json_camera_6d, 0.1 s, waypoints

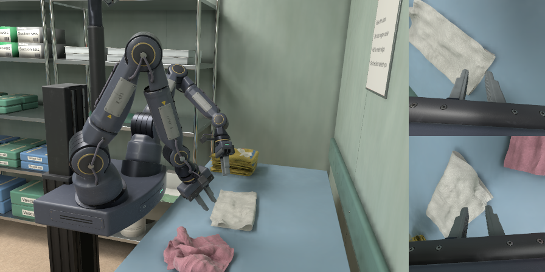R 15 222 1128, 45 76 48, -68 63 -38, 28. L 91 152 1424, 10 96 -27, -21 29 93, 28. Base. Camera 1409, 3 -97 -24
{"right": {"position": [0.015, 0.222, 1.128], "rotation": [0.586, 0.155, -0.795, -0.677, 0.633, -0.376], "gripper": 0.028}, "left": {"position": [0.091, 0.152, 1.424], "rotation": [-0.972, 0.032, -0.233, -0.214, 0.286, 0.934], "gripper": 0.028}, "base": [0.000, 0.000, 0.000]}

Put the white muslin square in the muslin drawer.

{"right": {"position": [0.018, 0.201, 1.140], "rotation": [0.695, 0.060, -0.717, -0.615, 0.565, -0.550], "gripper": 0.032}, "left": {"position": [0.112, 0.139, 1.399], "rotation": [-0.986, 0.021, -0.165, -0.160, 0.159, 0.974], "gripper": 0.032}, "base": [0.000, 0.000, 0.000]}
